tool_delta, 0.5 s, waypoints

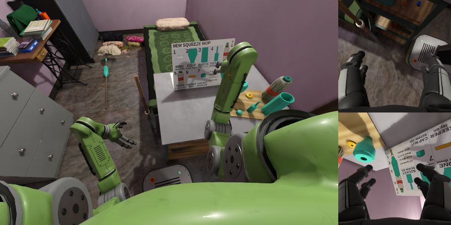R 324 440 527, 27 75 60, -92 2 39, 97, tips 18 -56 147, 18 57 147, -18 56 147, -18 -55 147. L -250 659 240, 35 91 22, 53 1 -85, 126, tips 18 74 147, 18 -74 147, -18 -74 147, -18 74 147. Base. Camera 1459, 0 86 51, 100 0 0

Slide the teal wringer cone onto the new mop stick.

R488392542509494511499t500501500i500500500m500500500r500500500 L500500500 B500500500
